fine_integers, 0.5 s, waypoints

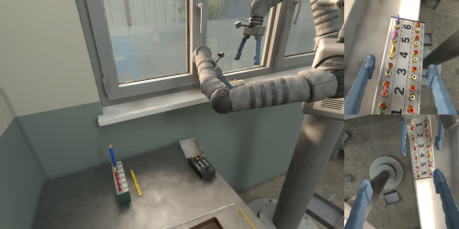R 389 25 1211, 8 13 -99, 85 -53 0, 124. L 483 40 1058, -34 -55 -77, -85 53 0, 105. Camera 137 1042 1428, 52 -71 -47, -82 -57 -5
38876,2518,121105,-26801,-14768,-2093,12367,48339,3966,105778,12090,-21817,4412,10452

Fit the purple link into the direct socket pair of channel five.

38891,2507,121100,-26813,-14799,-2150,12367,48310,3987,105771,12092,-21817,4415,6452
